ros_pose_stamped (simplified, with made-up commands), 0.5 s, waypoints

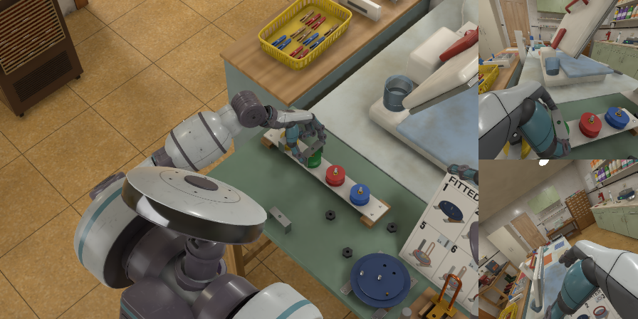R 619 -284 1386, 43 77 -47, 87 -50 -2, 119, tips 21 -14 152, 30 130 154, 6 130 155. L 700 231 889, -2 -54 -84, -100 5 -1, 45, tips 22 -13 153, 21 -101 154, 9 -56 78. Camera -258 -520 2547, 39 44 -81, 68 -73 -6
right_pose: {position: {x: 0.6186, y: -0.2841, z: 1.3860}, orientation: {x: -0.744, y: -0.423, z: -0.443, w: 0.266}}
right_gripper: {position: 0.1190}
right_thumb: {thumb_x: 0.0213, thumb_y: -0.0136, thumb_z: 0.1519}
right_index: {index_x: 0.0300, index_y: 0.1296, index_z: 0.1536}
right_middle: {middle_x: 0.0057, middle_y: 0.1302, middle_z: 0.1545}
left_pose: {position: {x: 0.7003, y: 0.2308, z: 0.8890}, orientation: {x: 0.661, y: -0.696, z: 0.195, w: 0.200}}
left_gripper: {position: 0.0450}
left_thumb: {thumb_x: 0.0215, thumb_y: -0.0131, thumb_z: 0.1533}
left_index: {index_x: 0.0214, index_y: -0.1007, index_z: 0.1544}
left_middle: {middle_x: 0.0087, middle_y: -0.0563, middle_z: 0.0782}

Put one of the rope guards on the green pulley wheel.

right_pose: {position: {x: 0.6184, y: -0.2840, z: 1.3861}, orientation: {x: -0.744, y: -0.423, z: -0.443, w: 0.266}}
right_thumb: {thumb_x: 0.0212, thumb_y: -0.0135, thumb_z: 0.1519}
left_pose: {position: {x: 0.7003, y: 0.2308, z: 0.8760}, orientation: {x: 0.661, y: -0.696, z: 0.196, w: 0.199}}
left_gripper: {position: 0.0298}
left_thumb: {thumb_x: 0.0222, thumb_y: -0.0325, thumb_z: 0.1514}
left_index: {index_x: 0.0234, index_y: -0.0818, index_z: 0.1524}
left_middle: {middle_x: 0.0087, middle_y: -0.0563, middle_z: 0.0781}
